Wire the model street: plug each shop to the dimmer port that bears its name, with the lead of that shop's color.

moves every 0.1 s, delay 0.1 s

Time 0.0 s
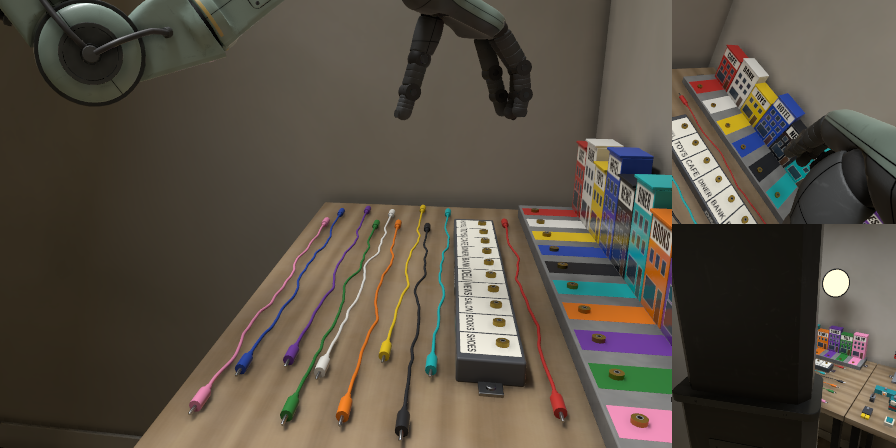C516 R539520450500600500598500521115t519487648i527625649m505626650r484626645e439503414

hold
R490498492
R474495481
R464494473
R462493471
R463493472
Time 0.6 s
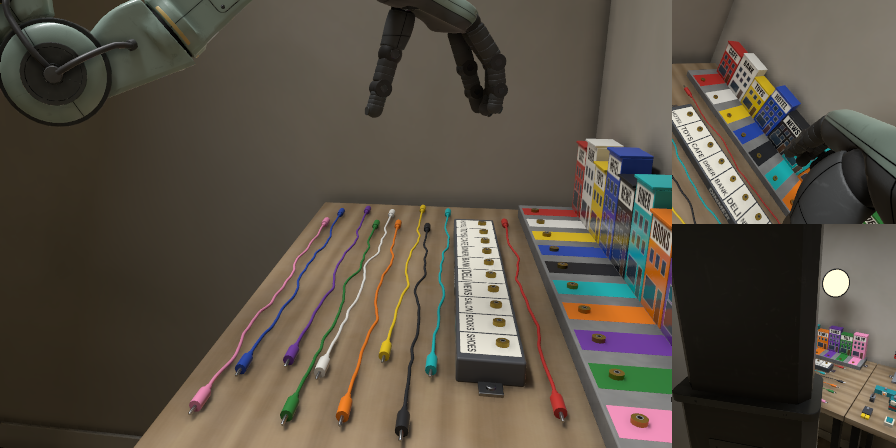C516 R527518442501600500598499521115t519487648i527625649m505626650r484626645e432507410

R463494472
R463495472
R463494472
R463493471
R463493472
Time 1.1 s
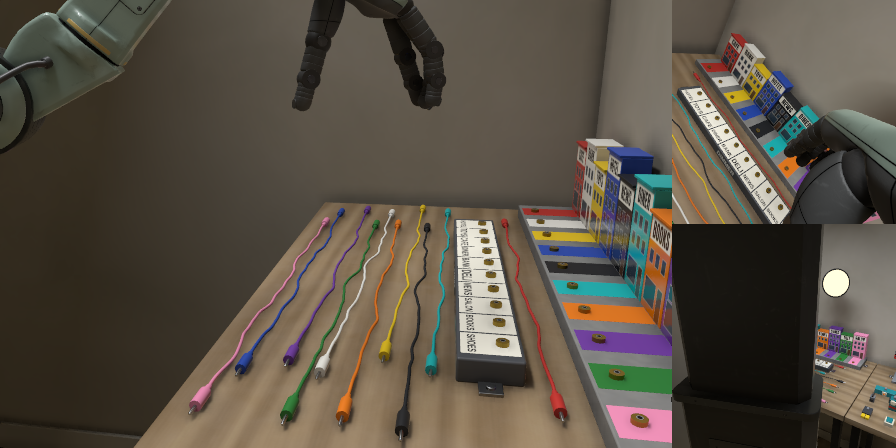C516 R507514426501600500598499521115t519487648i527625649m505626650r484626645e416513402

R473496480
R488499491
hold
hold
hold
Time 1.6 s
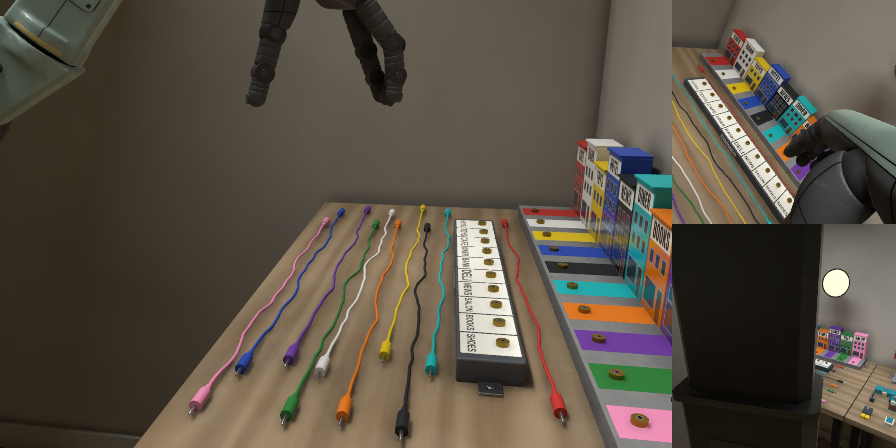C516 R497513420500600500598500521115t519487648i527625649m505626650r484626645e408515399

B500500501
B499500504
B497500508
B495500512
B494500516
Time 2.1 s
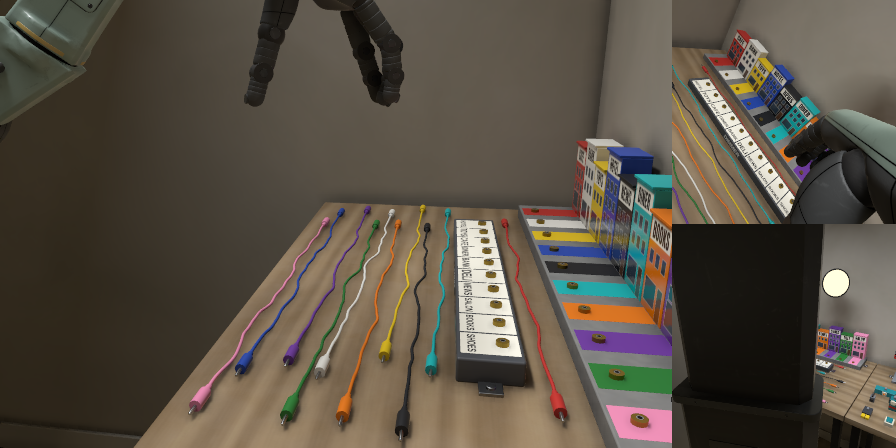C516 R496513421500600500597500523115t519487648i527625649m505626650r484626645e407515399

B493500520
B492500524
R500500501 B490500527
B489500531
B488500534
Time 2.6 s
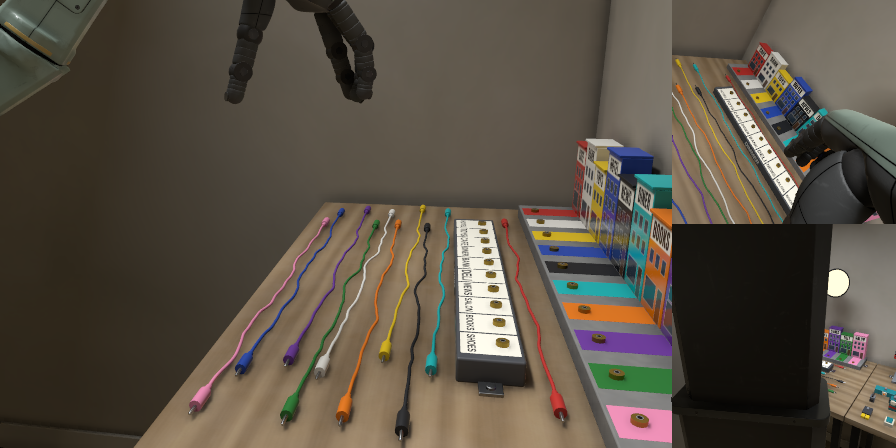C516 R489513432500600500595500531115t519487648i527625649m505626650r484626645e403515401

B487500538
B485499541
B484499544
B483499546
B482499549
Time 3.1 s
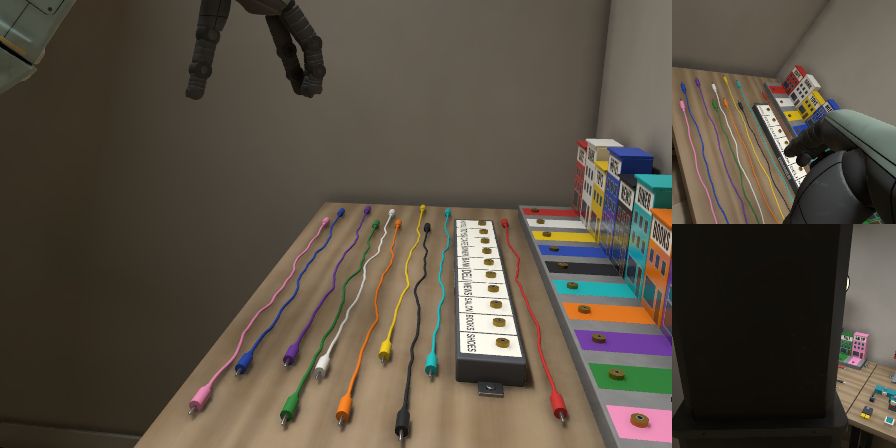C516 R473513447500600500589500546115t519487648i527625649m505626650r484626645e393515404

B481499552
B480499554
B479499557
B479499560
R499499500 B478499562
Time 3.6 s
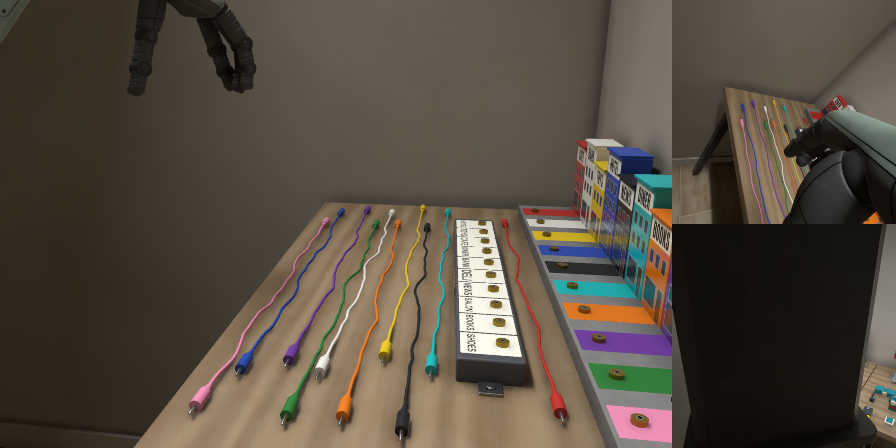C516 R449513464500600500577500564115t519487648i527625649m505626650r484626645e380515405

B477498563
R500500500 B476498565
B476498565
B476498566
B476498567
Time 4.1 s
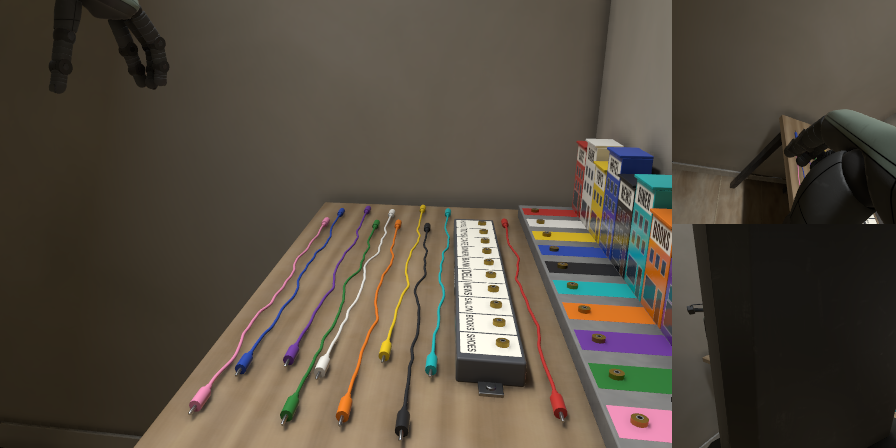C516 R415513478500600500559500581115t519487648i527625649m505626650r484626645e364515403

B475498567
R500500500 B475498568
B475498569
B475498569
B474498569
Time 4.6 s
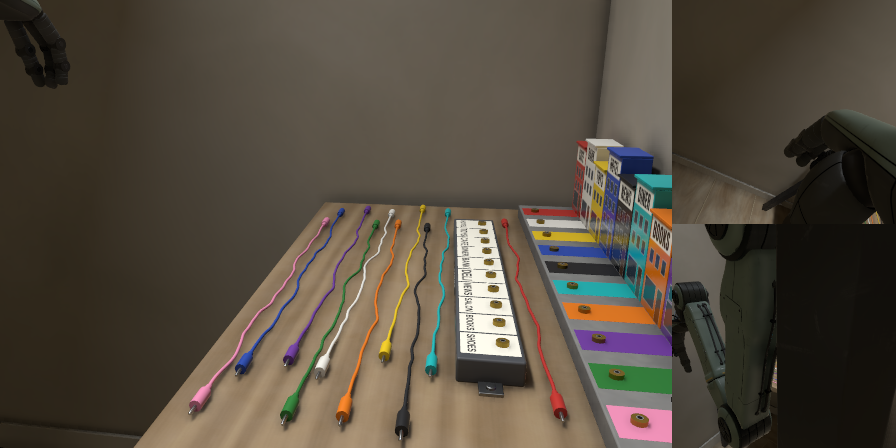C516 R377513482500600500535500594115t519487648i527625649m505626650r484626645e349515396

B475498569
B475498569
B475498568
B476498566
B476498565
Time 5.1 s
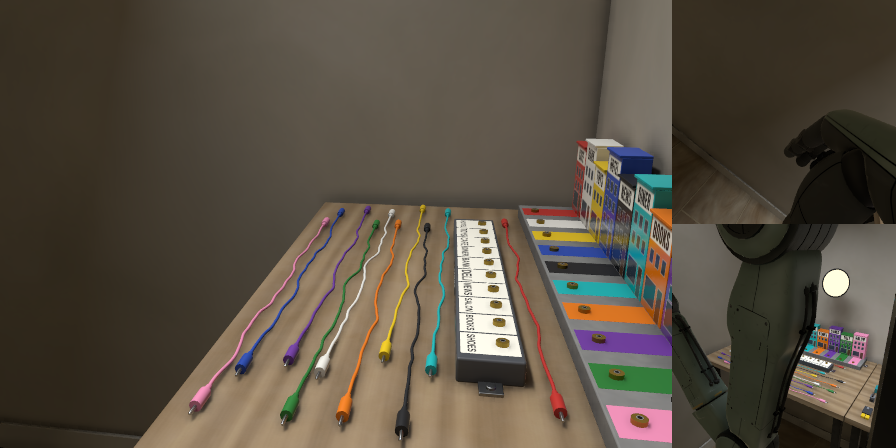C516 R340513475500600500508500600115t519487648i527625649m505626650r484626645e335515385

B477498564
B477498563
B478498561
B479498559
B480498556
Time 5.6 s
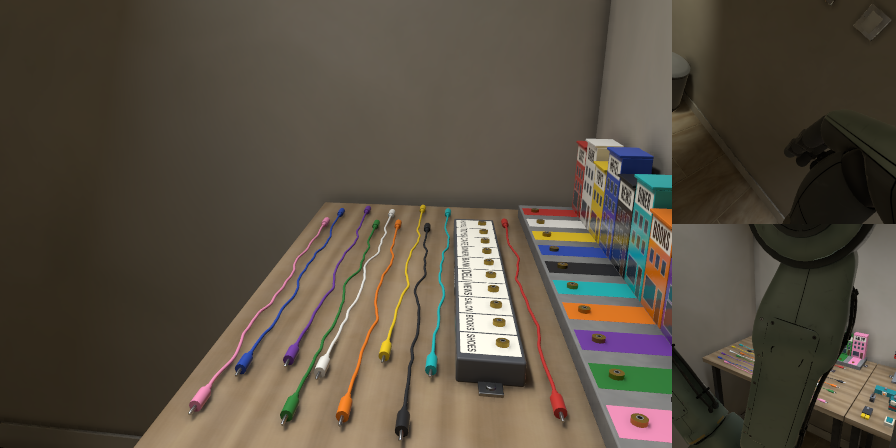C516 R308513461500600500483500599115t519487648i527625649m505626650r484626645e325515372

B480498554
B481498552
B482498549
B483498546
B484498543
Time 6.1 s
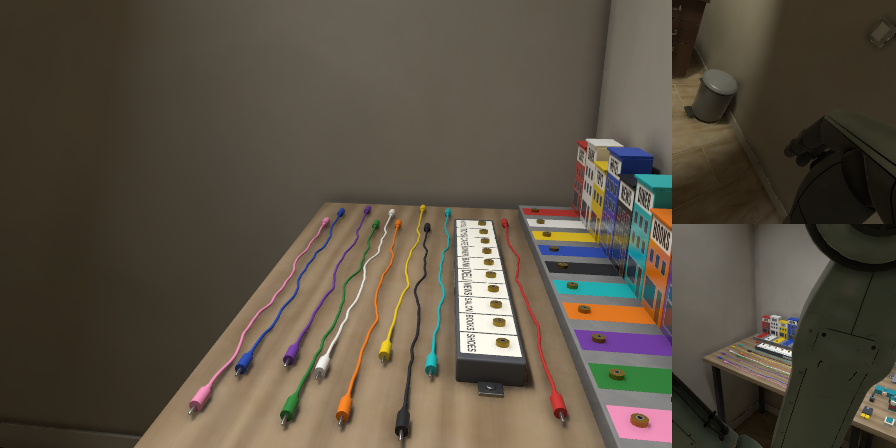C516 R285513443500600500463500593115t519487648i527625649m505626650r484626645e320515360

R501500501 B486498540
B487499537
B488499533
B489499530
B490499528
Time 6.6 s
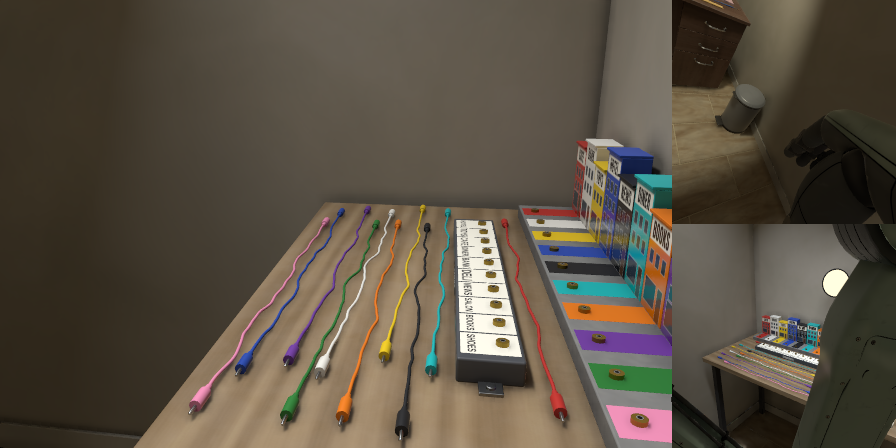C516 R271513428500600500450500587115t519487648i527625649m505626650r484626645e318515350

B492499524
B493499520
B495499517
R501500501 B496499514
B497499511
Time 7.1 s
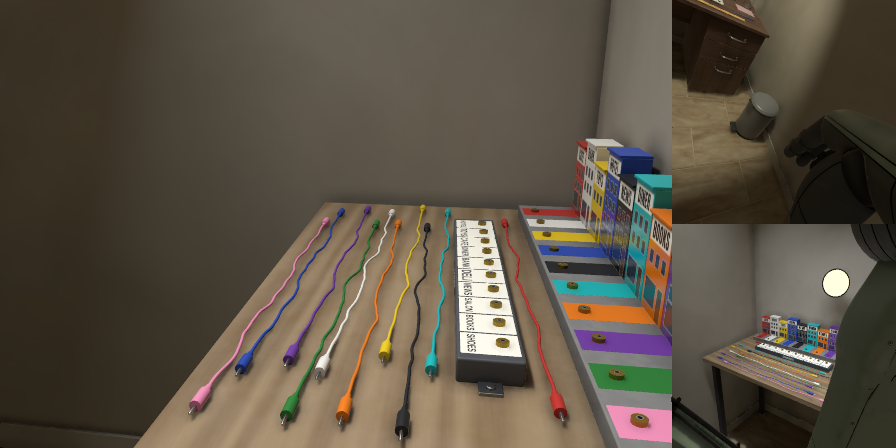C516 R265513419500600500443500582115t519487648i527625649m505626650r484626645e318515344

R500500500 B498499507
B500499502
B503499498
B506499494
B509499491
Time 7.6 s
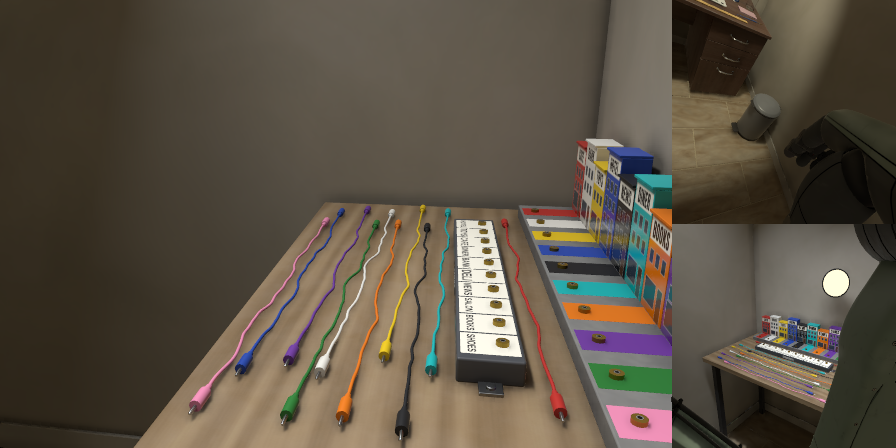C516 R265512419500600500443500582115t519487648i527625649m505626650r484626645e317515344

B513499488
B516499485
B519499482
B522499477
R501500501 B526499475
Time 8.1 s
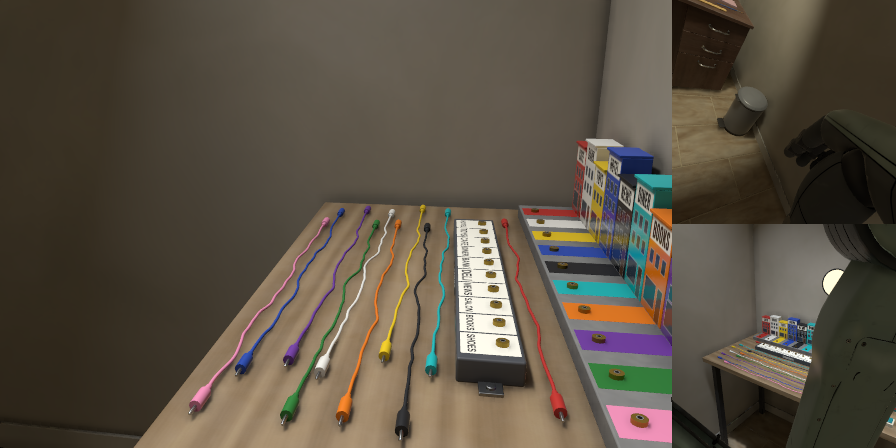C516 R269513432500600500450500587115t519487648i527625649m505626650r484626645e316515352

B529499473
B531499470
B533499466
B535499462
B538499458
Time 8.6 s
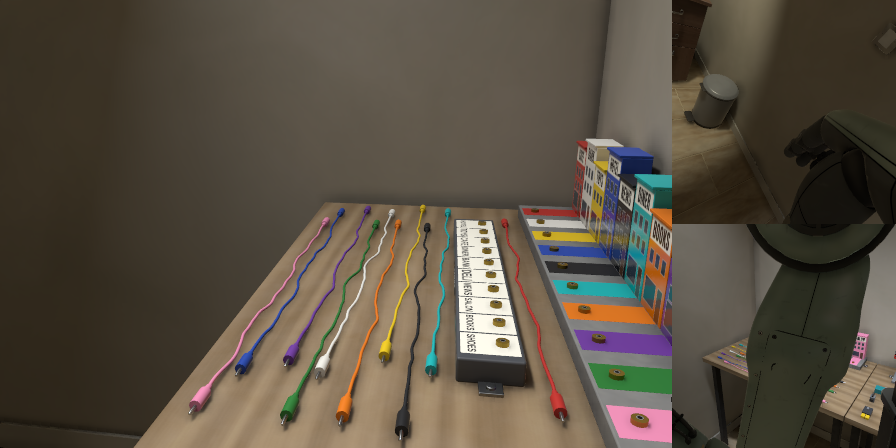C516 R281513457500600500465500594115t519487648i527625649m505626650r484626645e314515369

B541499455
B543499451
B544499447
B546498444
B548498440
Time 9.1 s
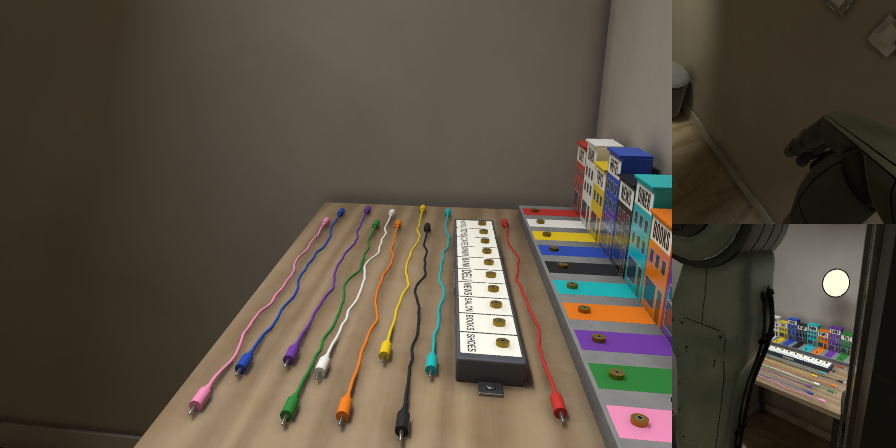C516 R301513487500600500485500599115t519487648i527625649m505626650r484626645e315515394

B549498439
B550498437
R501500500 B551498434
B552498433
R501500500 B552497431
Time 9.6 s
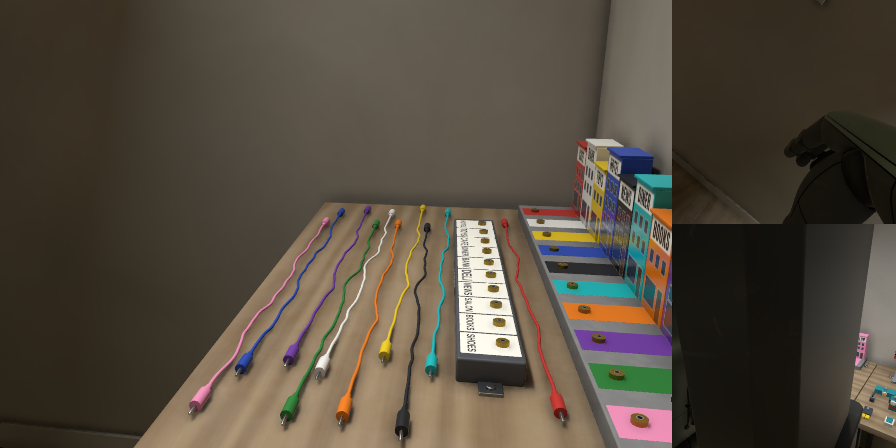C516 R333513516500600500510500599115t519487648i527625649m505626650r484626645e323515422

B552497430
B553497431
B553497432
B552497431
B551497432
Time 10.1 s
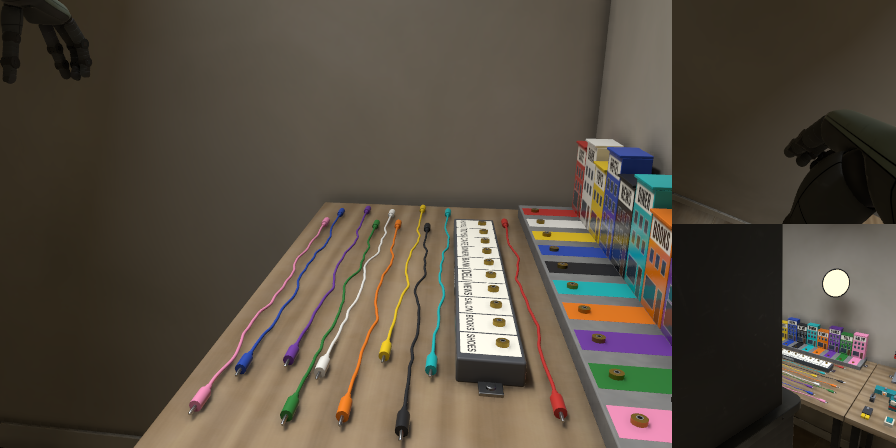C516 R374513536500600500537500593115t519487648i527625649m505626650r484626645e340515449

B550497433
B549497435
B549497436
B547497438
B545497441
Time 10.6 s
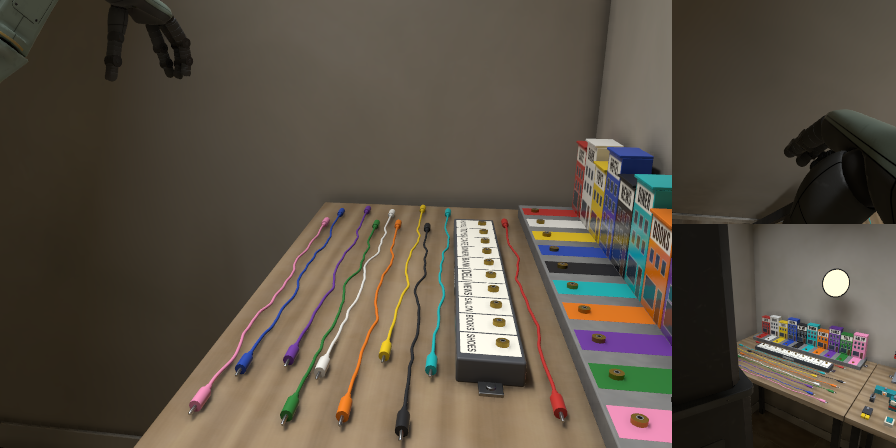C516 R417513545500600500559500581115t519487648i527625649m505626650r484626645e362515469

B543497444
B541497447
B539497450
B537498454
B535498458
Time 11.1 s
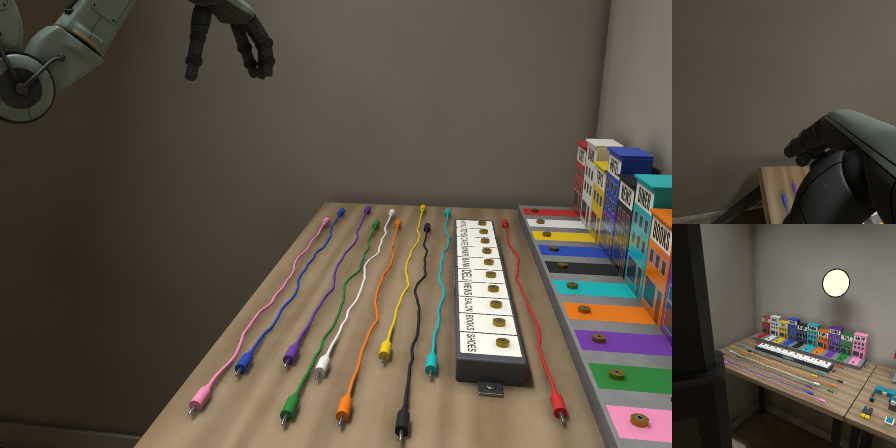C516 R454513543500600500575500566115t519487648i527625649m505626650r484626645e384515481

R499500500 B532498460
B529498464
B526499470
B522499475
B519499477
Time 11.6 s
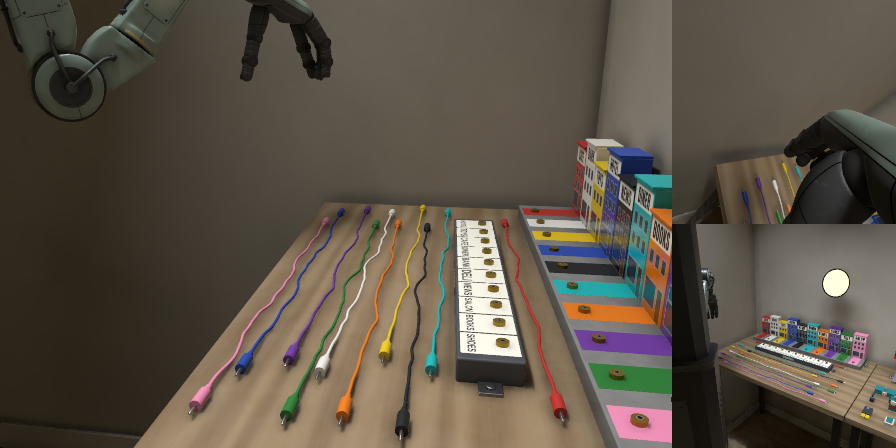C516 R479513537500600500584500554115t519487648i527625649m505626650r484626645e401515487

B517499480
B513499484
R499500501 B510499488
B506499492
R499499500 B503499496
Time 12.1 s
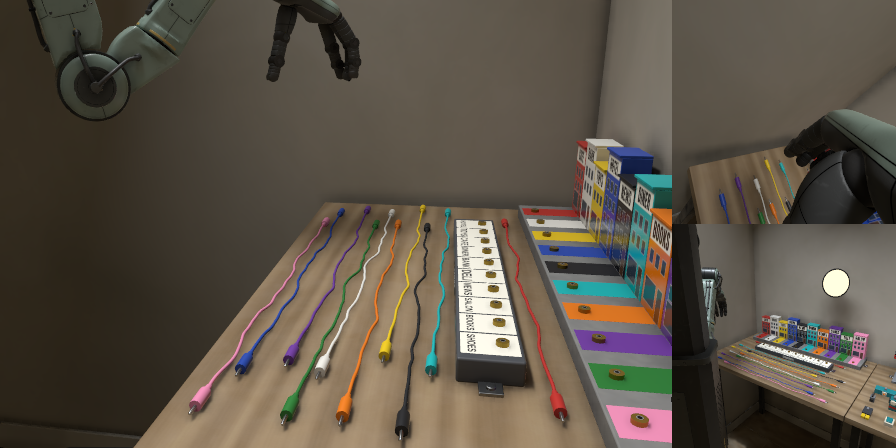C516 R490513534500600500588500548115t519487648i527625649m505626650r484626645e410515489

hold
hold
hold
hold
hold
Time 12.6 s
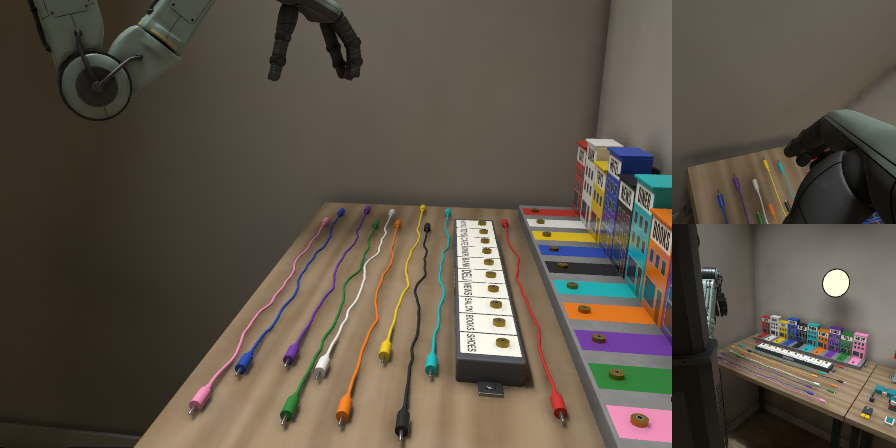C516 R490513534500600500588500548115t519487648i527625649m505626650r484626645e410515489

hold
B500500500
R500502500
R500506500e500507500
R500513500e501514500
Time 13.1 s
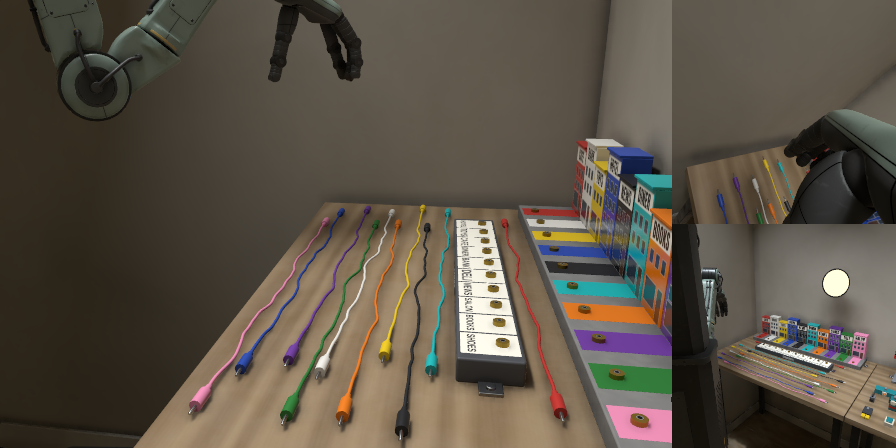C516 R490513534500600500588500548115t519487648i527625649m505626650r484626645e410515489

R500518500e501519500
R500523500e498521499
R500526500e496521498
R500523500e498520499
R500519500e500520500
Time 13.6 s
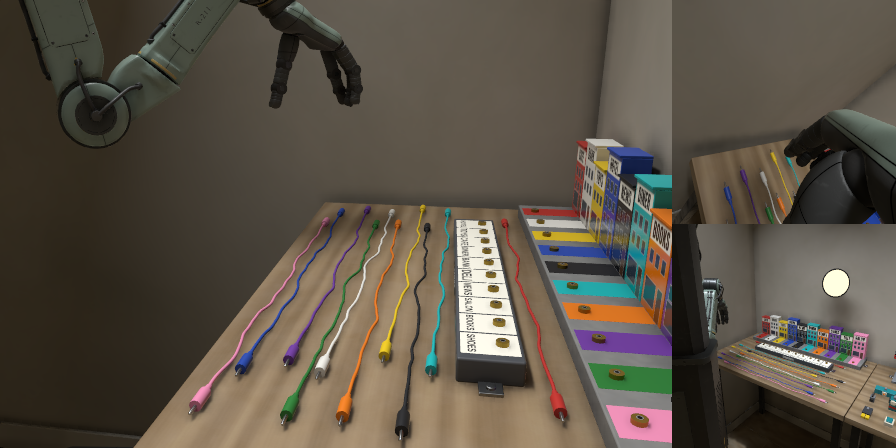C516 R490526534500600500588500548115t519487648i527625649m505626650r484626645e409525488

R500519500e501520500
R500520500e500520500
R500520500e500520500
R500519500e501520500
R500518500e501520501
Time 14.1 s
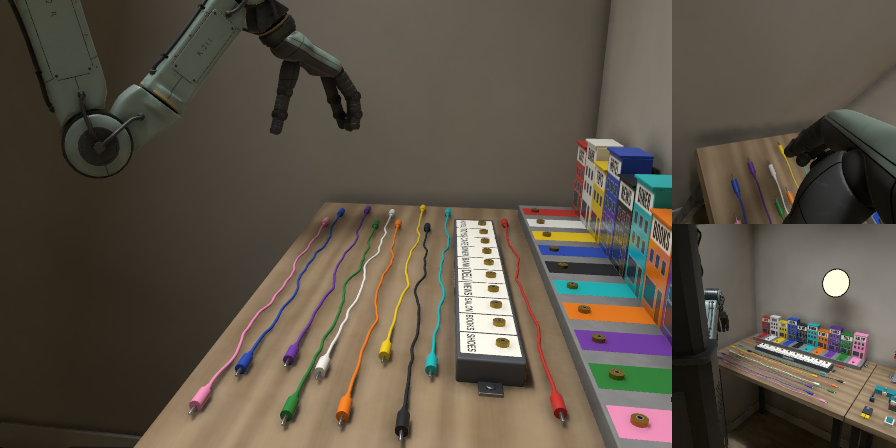C516 R490537534500600500588500548115t519487648i527625649m505626650r484626645e409537488

R500519500e501520500
R500521500e500520500
R500520500e500520500
R500519500e501520500
R500516500e503520502
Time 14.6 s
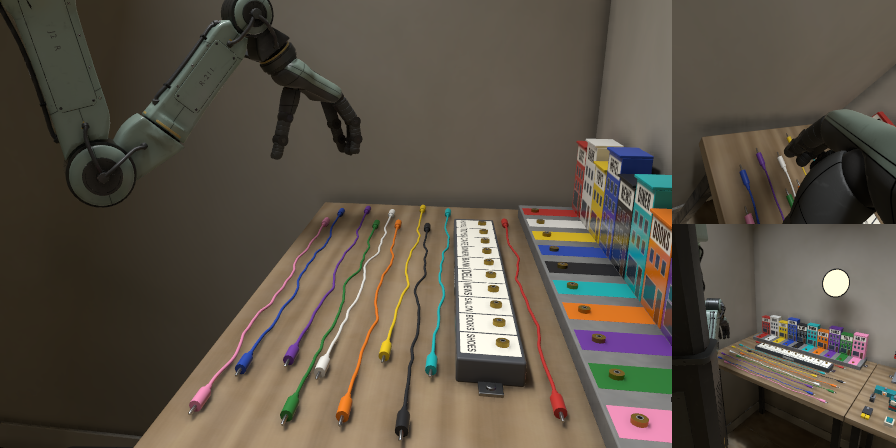C516 R490548534500600500588500548115t519487648i527625649m505626650r484626645e409548488

R500510500e505516502
R500504500
hold
hold
hold
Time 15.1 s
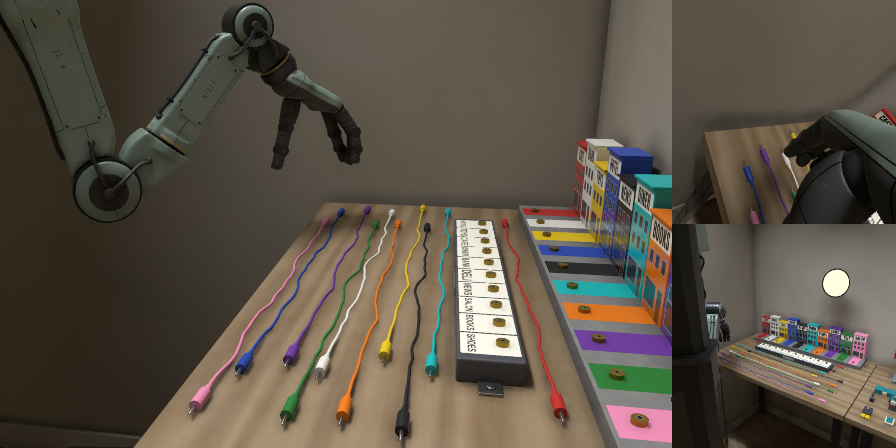C516 R490551534500600500588500548115t519487648i527625649m505626650r484626645e411554489

hold
Rm500499500
Ri498500500m500482500r500490501
Ri495500500m500452485r500456495
Ri493500499m502436458r502427464
Rm503449444r503438441
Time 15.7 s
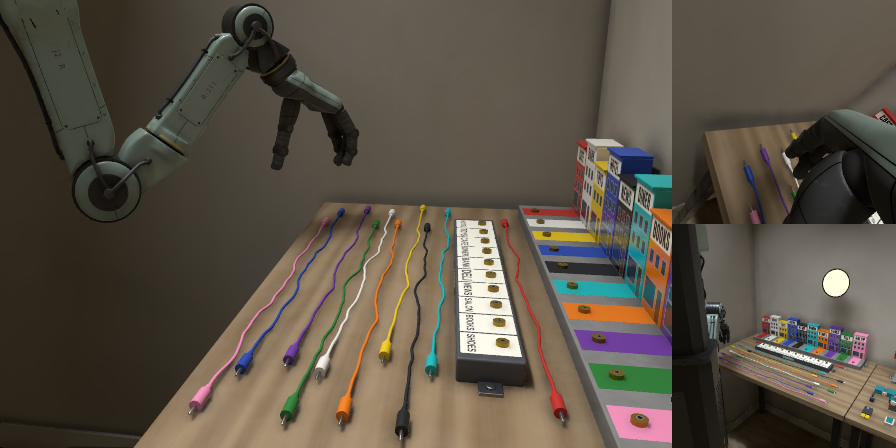C516 R490552534500600500588500548101t519487648i524625649m505589642r484595644e410554489

Rm503476457r503470447
Rm501494480r501494472
Rm500499494r500500489
Rr500500494
hold
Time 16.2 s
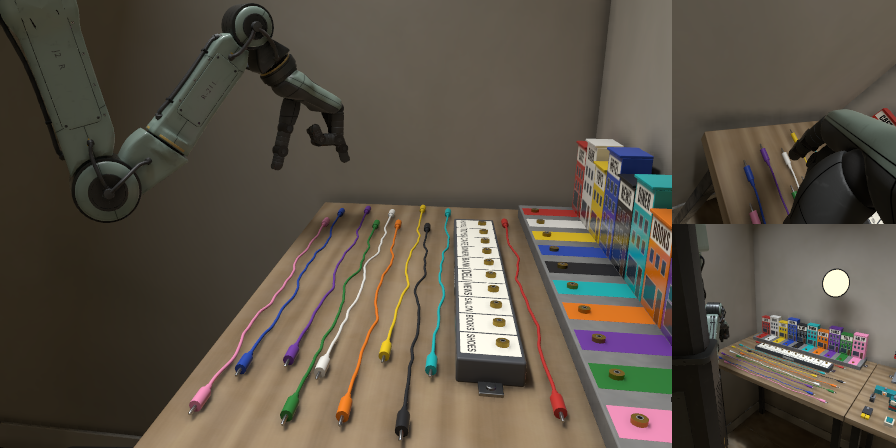C516 R490552534500600500588500548082t520487647i520625648m508552590r486548582e410554489

hold
R511501499501502500500t500501501i500493502
R523502498501505500500t500504501i500489502
R527503498501506500500t500508501i500487501
R527503498501506499500t500510501i500488500
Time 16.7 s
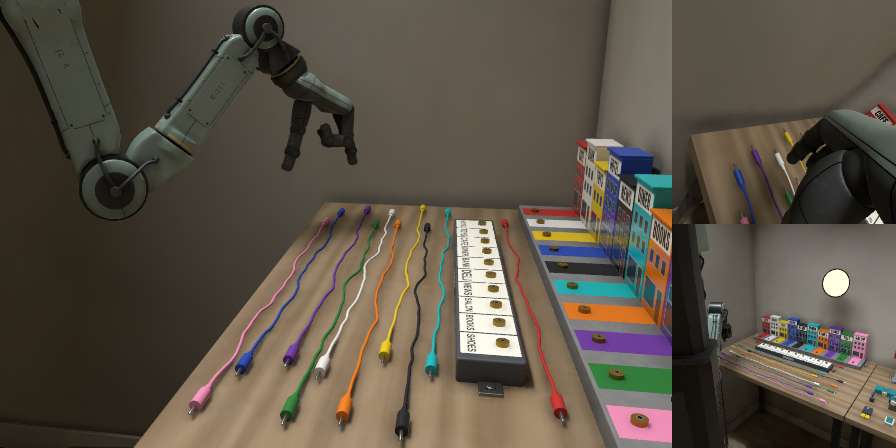C516 R497552533500600501590500544076t520489648i520616650m508552590r487548580e413554490

R527503498502508499500t500510501i500490500
R527502498503511499500i500490500
R528502497502512499500t500505499i500490500
R528502497502512499500t499503498i499489500
R526503497503512499500t500506499i500489500
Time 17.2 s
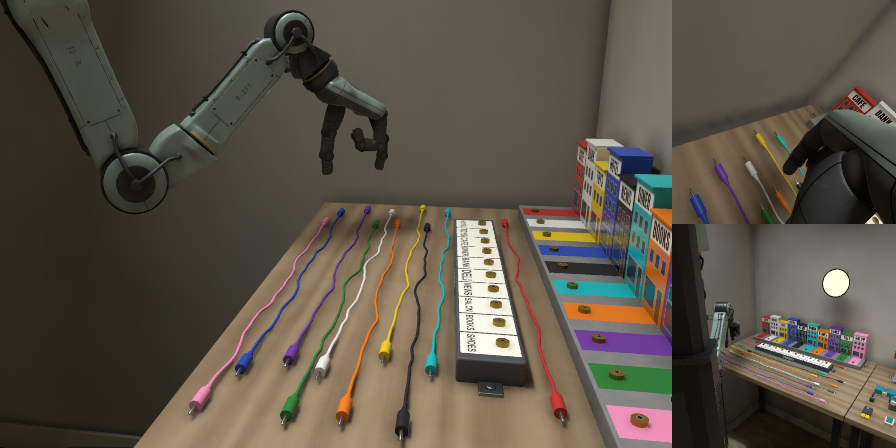C516 R512554532501600505596498526054t520502649i520599650m508552590r487548580e421552492

R525502498503512499500t500509500i500489500
R525502498502512499500t500510500i500489500
R525502498502512499500t500511500i501489500
R524502498503512499500t500511500i501489500
R524502498503513499500t500511500i501489500
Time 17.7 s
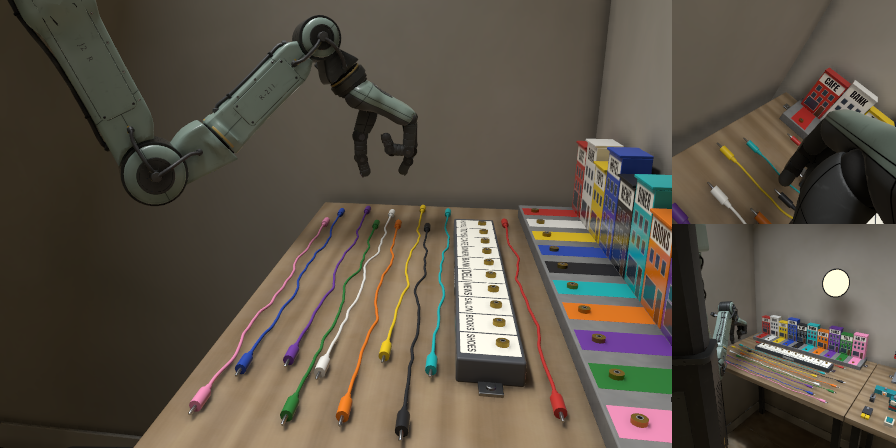C516 R527555530503599510600497503032t519516649i520582650m508552589r487548580e428549494

R523502498502512499500t500511500i501489500
R523502498502512499500t500511500i500495500
R523502498502512499500t500511500i500495500
R523502498502512499500t500511500i500498500
R523502498503512499500t500512500
